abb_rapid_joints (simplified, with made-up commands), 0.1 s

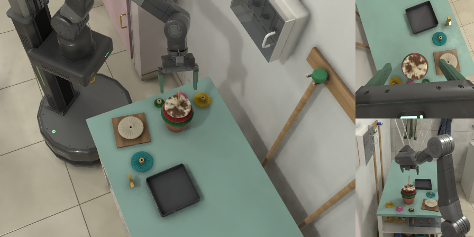R joints 0 29 82 -27 57 -112, 611 -139 279, 25 -38 -89, -83 -56 1, 110. Torso joints 441. Base. Camera 887 -887 1454, -17 47 -87, 91 42 5
MoveAbsJ [-0.4,28.7,81.6,-27.1,57.0,-111.6], v10, fine, tool0;
g_MoveTo 109.6;
Set_torso [441.3];
Set_base [0.0,0.0,0.0];

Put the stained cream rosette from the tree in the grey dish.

MoveAbsJ [-1.3,28.9,81.8,-27.2,56.7,-110.6], v100, fine, tool0;
Set_base [-0.1,0.1,0.0];
